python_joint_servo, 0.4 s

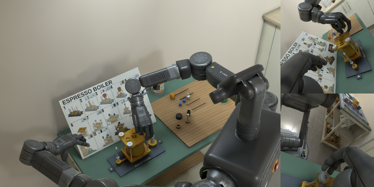R joints 90 27 -98 74 130 -86 -100, 445 -87 156, -3 3 -100, -79 61 4, 26, tips 14 26 125, 24 68 126, 6 68 126, -10 40 66, -21 39 60. L joints 78 22 -45 31 103 -98 -87, 597 194 209, -4 -28 -96, 10 95 -28, 96, tips 15 12 123, 21 -106 124, 4 -106 125, -13 -107 122, -28 -104 102. Torso joints 291. Base. Camera -147 727 1281, 45 -60 -66, -83 -56 -6
right.servo_j([1.578, 0.463, -1.714, 1.293, 2.271, -1.495, -1.747])
right.gripper.move(0.026)
right.move_thumb(0.014, 0.026, 0.125)
right.move_index(0.024, 0.068, 0.126)
right.move_middle(0.006, 0.068, 0.126)
right.move_ring(-0.010, 0.040, 0.066)
right.move_little(-0.021, 0.039, 0.060)
left.servo_j([1.359, 0.392, -0.789, 0.542, 1.803, -1.718, -1.526])
left.gripper.move(0.096)
left.move_thumb(0.015, 0.012, 0.123)
left.move_index(0.021, -0.106, 0.124)
left.move_middle(0.004, -0.106, 0.125)
left.move_ring(-0.013, -0.107, 0.122)
left.move_little(-0.028, -0.104, 0.102)
torso.move(0.291)
base.move(0.000, 0.000, 0.000)

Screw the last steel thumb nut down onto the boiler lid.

right.servo_j([1.591, 0.305, -1.750, 1.145, 2.215, -1.744, -2.099])
right.move_thumb(0.015, 0.026, 0.125)
right.move_little(-0.022, 0.039, 0.059)
left.servo_j([1.356, 0.391, -0.790, 0.540, 1.803, -1.717, -1.529])
torso.move(0.292)
